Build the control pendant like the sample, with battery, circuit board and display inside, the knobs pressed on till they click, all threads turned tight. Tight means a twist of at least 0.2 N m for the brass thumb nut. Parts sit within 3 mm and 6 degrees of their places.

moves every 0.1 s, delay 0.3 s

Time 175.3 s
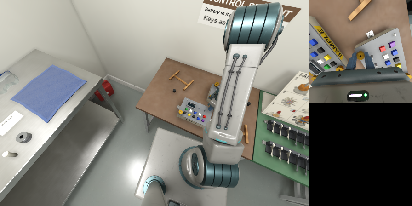C562 R595684340501600501413501451023e557547324

R500501499500557500500
R500501500500553499500
R501501500500534499500
R501501500500513500500
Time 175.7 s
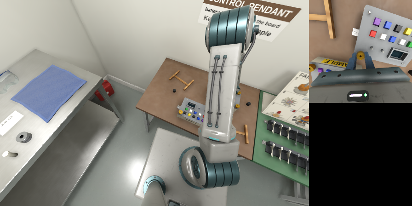C562 R595684340500600501405500531023e549551327

hold
hold
R500500500500500500500
hold
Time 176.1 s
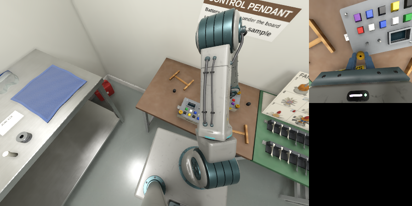C562 R595684340500600501419500558023e546553329

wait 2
R501500500500477500510
R501501499500454500500
R501501499500444500500
R500500499500444500500
R500499500500443500500
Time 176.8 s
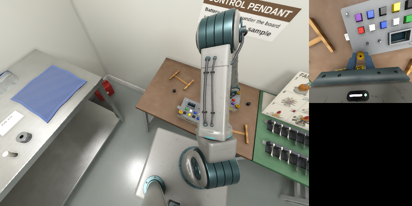C562 R595684340500600501408500540033e549551328

R500500500500443500500
R500500500500443500500
R500500500500444500500
R500499500500444500500
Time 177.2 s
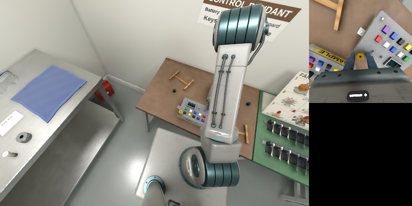C562 R595684340500600501408501460033e558547324

R500500500499444500500
R500500500499444500500
R500500500500444501500
R501500500500444501500
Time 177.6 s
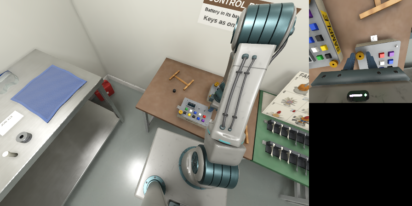C562 R595684340501600501467501406033e566544320

R500500500500443500500
R499500501500443500500
R500500500500444500500
R501500499500444500500
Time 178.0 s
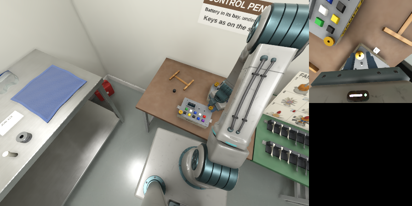C562 R595684340500600501547501411033e574543316

R500500499500444500500
R500499500499444500500
R500499500500444500500
R500500500500444500500
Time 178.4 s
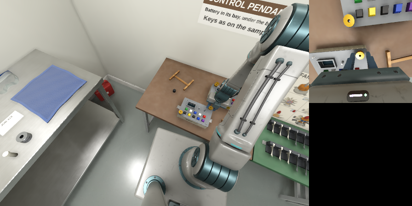C562 R595684340500600501597500474033e581543312

R500500499500444500500
R500500500500444500500
R500500500500444500500
R500500500500444500500e512502494
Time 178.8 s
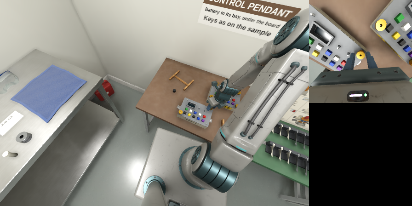C562 R595684340500600501585499553033e586543309

R500500500500444500500
R500500500500444500500
R501500500500444500500
R500500500500444500500
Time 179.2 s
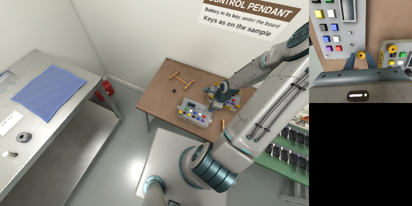C562 R595684340500600501519499598033e592544306

R500500500500444500500
R500500500500444500500
R500500500500448500500
R500500500500467500500
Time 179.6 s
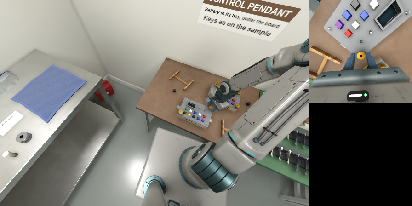C562 R595683340501600501441500581033e600546302

R500500500500487500500
hold
R500500500
R500500500500505500486
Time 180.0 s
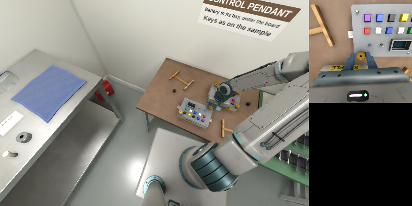C562 R595684340501600501406501533033e606548299

R500500500500523500500
R501500499500544500500
R501500500500555500500
R501500499500557500494
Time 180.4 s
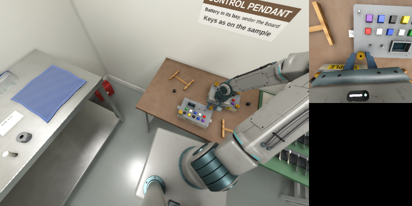C562 R595684340501600501408500538025e604547299

R501500499500557500500
R501500499500557500500
R501500499500557499500
R501500498500557499500
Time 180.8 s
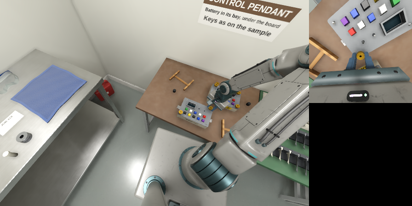C562 R595684340500600501460499592024e597545304

R501500498499558500500
R501500498499558500500
R501500498499557500500
R501500497499557500500
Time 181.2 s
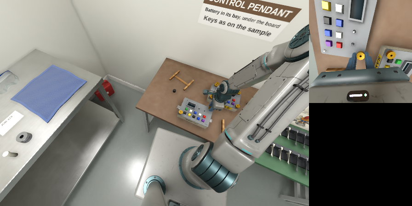C562 R595684340500600501539499592023e590543307

R501500497500557500500
R501500497499557500500
R500500497499558500500
R500500497499558500500
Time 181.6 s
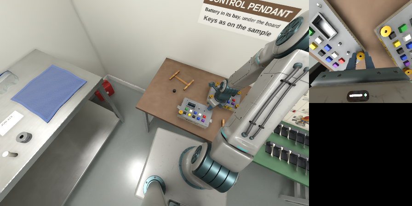C562 R595684340500600501594499534023e584543311

R500500497499557500500
R500500497500557500500
R500500497500557500500
R500500497500557500500
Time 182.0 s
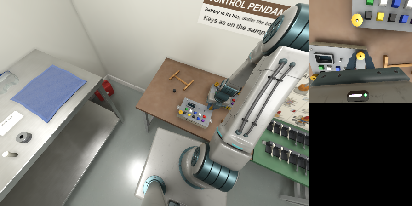C562 R595684340501600501589500454023e577543314

R499500497500557501500
R499500498500557501500
R499500498500557500500
R499500498500558500500
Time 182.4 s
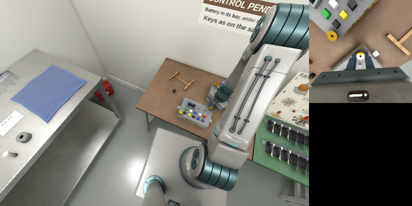C562 R595684340501600501527501404023e571543317

R499500498500558500500e475507512
R499500498500557500500
R499500499500557500500
R500500499500557500500
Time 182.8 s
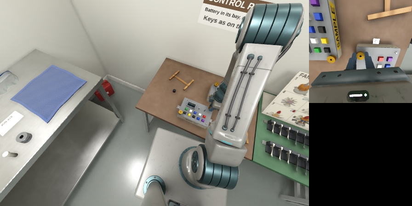C562 R595684340501600501447501415023e562545321

R500500499500557500500
R500500499500557500500
R500499499500557500500
R500499499500553500500
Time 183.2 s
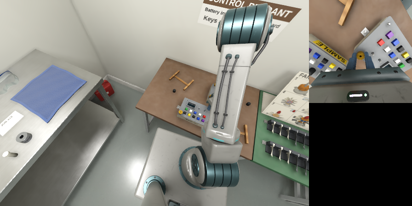C562 R595684340500600501402501480023e553549326

R501499499500533499500
R501499499500513499500
hold
hold
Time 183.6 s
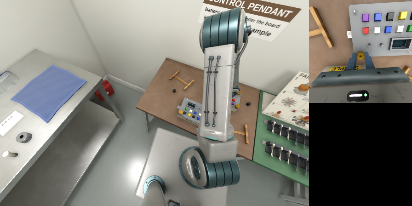C562 R595684340500600501416499554023e546553329

R501499499500477500510
R501500499500454500500
R500500500500443500500
R500500500499443500500
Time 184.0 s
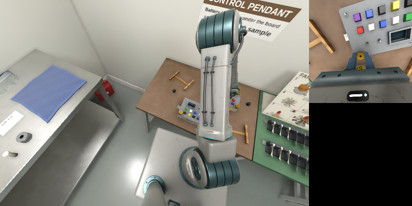C562 R595684340500600501417500556024e547552328

R500499500499443500500
R500500500500443500500
R500500500500444500500
R500500500500444500500
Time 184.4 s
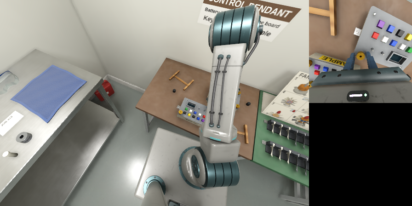C562 R595684340500600500402500480033e556548325

R500500500500443500500
R500500500500443500500
R500500500499444500500
R500499500499444500500
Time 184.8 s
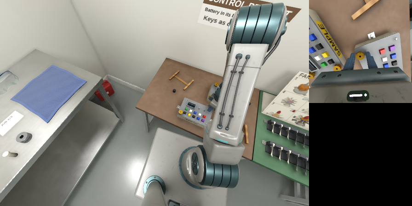C562 R595684340501600501448501414033e565545320

R500500500500444501500
R500500499500444501500
R500500500500444500500
R500500500500444500500
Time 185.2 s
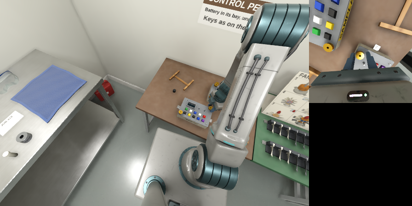C562 R595684340501600501528501404033e572543317

R500500500499444500500
R501499500500444500500
R500499500500444500500
R500500499500444500500
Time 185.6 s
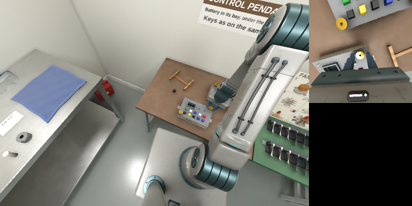C562 R595684340500600501589500455033e579543314

R500500500500444500500
R500500500500444500500
R500500500500444500500
R500500500500444500500e511502494
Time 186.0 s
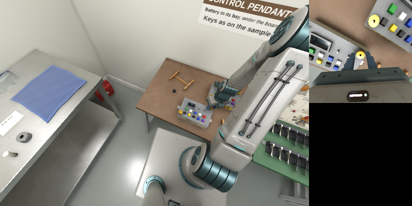C562 R595684340500600501594499535033e585543310

R500500500500444500500
R500500500500444500500
R500500500500444500500
R500500500500444500500
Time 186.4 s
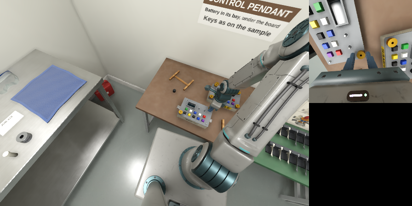C562 R595684340500600501539499592033e590543307

R500500500500444500500
R500500500500444500500
R500500500500444500500
R500500500500447500500
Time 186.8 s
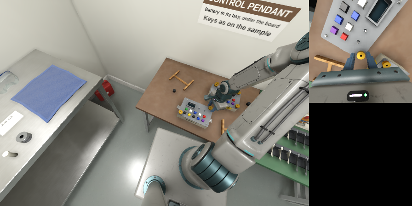C562 R595684340500600501459500591033e598545303

R500500500500466500500
hold
hold
hold
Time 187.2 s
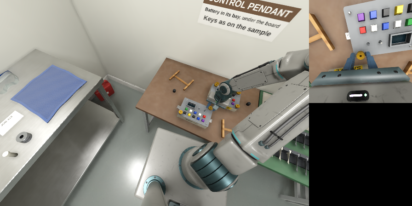C562 R595683340501600501407500537033e605548299

R501500499500523500486
R500500500500546500500
R500499500500556500500
R501499500500557500500
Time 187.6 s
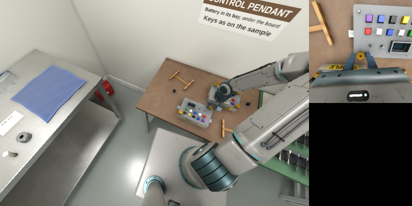C562 R595684340501600500407500535033e604547299

R501499499500557500500
R501499499500557499494
R502499499500557499500
R502499499500557500500
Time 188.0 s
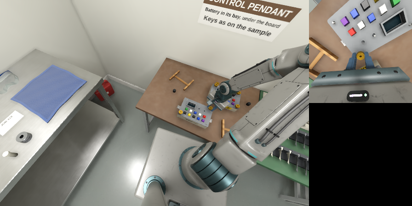C562 R595684340500600501460499592024e597545304

R502499498500557500500
R502499498499556500500
R501499498499556500500
R501499497499557500500
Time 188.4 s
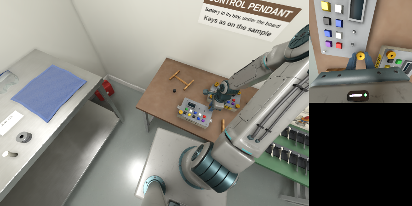C562 R595684340500600502540499592023e590543308

R501499497499557500500
R501499497499557500500
R501499497499557500500
R500499497499557500500
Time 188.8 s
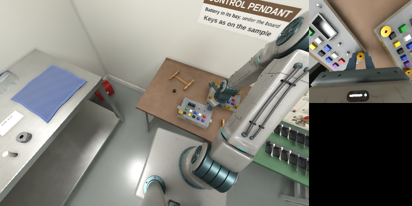C562 R595684340500600502594499533023e584543311

R500499497499557500500
R500499497499557500500
R499499497499557501500
R499499497500556501500
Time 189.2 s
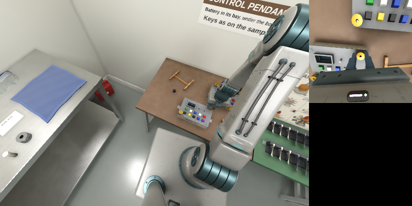C562 R595684340501600502589500454023e577543314

R499499497500556500500
R499499497500557500500
R499499498500557501500
R499499498500557501500
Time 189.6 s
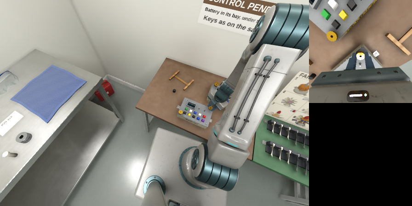C562 R595684340501600501527501404023e571544317

R499499498500556500500e474507512
R499499499500556500500
R499499499500557500500
R499499499500557500500
